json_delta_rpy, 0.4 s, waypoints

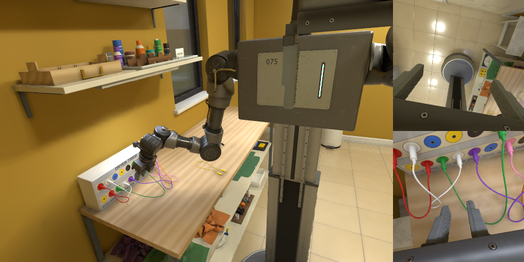R 260 -617 151, 2 -50 -87, -100 -4 0, 27. L 575 129 641, 0 0 -100, 0 -100 0, 110. Base. Camera 867 115 717, -78 -51 -38, -51 85 -8

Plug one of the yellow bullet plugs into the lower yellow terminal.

{"right": {"position": {"x": -1.1, "y": -0.5, "z": 0.1}, "rotation": {"roll": 0.0, "pitch": -0.1, "yaw": 0.0}}, "left": {"position": {"x": -1.4, "y": -0.7, "z": 0.9}, "rotation": {"roll": 0.0, "pitch": -0.1, "yaw": 0.0}}, "base": {"forward": -74.6, "left": 0.3, "turn_left": -0.1}}
